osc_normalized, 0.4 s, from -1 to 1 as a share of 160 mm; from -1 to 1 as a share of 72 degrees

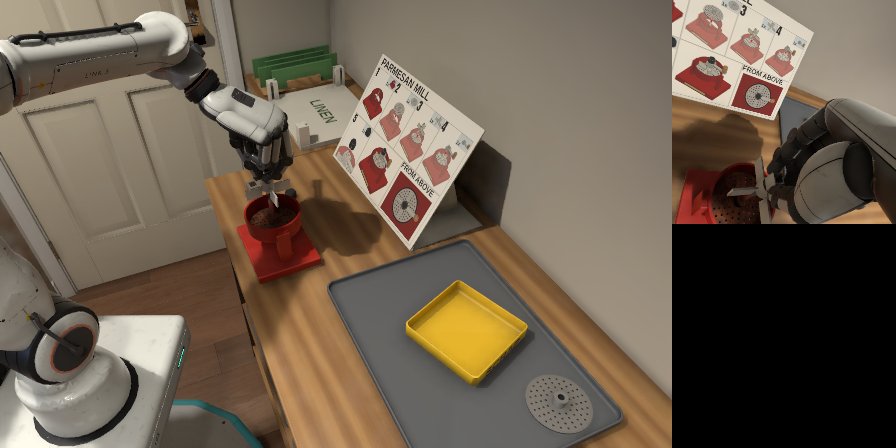R 350 361 218, -1 -1 -100, 100 -4 -1, 3, tips 20 53 176, 35 82 179, 8 72 176, -14 58 83, -30 58 74. Camera 528 -448 786, -4 75 -66, 100 2 -4

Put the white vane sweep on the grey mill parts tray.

[0.330, -0.268, 0.125, 0.000, 0.000, 0.000, 1.00, 0.000, 0.000, 0.000, 0.000, 0.000, 0.000, 0.000, 0.000, 0.000, 0.002, 0.010, -0.002, -0.004, 0.006, -0.003]
